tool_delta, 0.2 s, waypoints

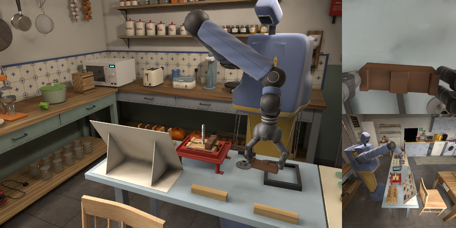R 387 557 953, 0 100 -1, -84 1 54, 104, tips 0 -63 177, 15 63 178, -15 63 178. Base. Camera 1520, -1 33 94, 100 3 0

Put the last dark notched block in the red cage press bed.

R490557472499499523485t500526499i500480500m500479500 B500500500
